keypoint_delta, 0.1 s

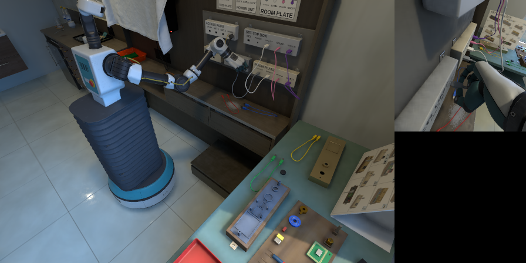R 229 652 1238, 31 91 29, 73 -3 -68, 4, tips 16 33 106, 20 59 109, 7 45 63, -10 43 56, -22 42 51. Base. Camera 1643, -5 68 73, 100 7 0

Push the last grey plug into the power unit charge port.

R504503509503499496497500503t505519489i503478484m500500500r500500499l501500500 B500500500
